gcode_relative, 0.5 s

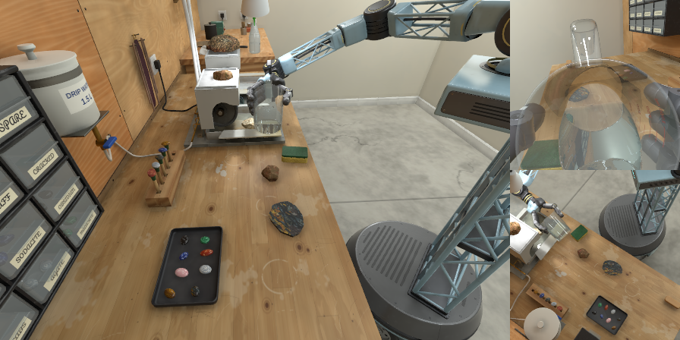R 670 305 154, -58 81 -11, 81 56 -15, 106, tips 0 -63 176, 30 57 178, 0 66 178, -30 62 178. Camera 111 973 530, 54 -56 -63, -73 -68 -2

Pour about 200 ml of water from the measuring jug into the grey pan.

G91 G1 X2.1 Y-3.0 Z-3.8 A2.5 B2.3 C0.0 S91.4
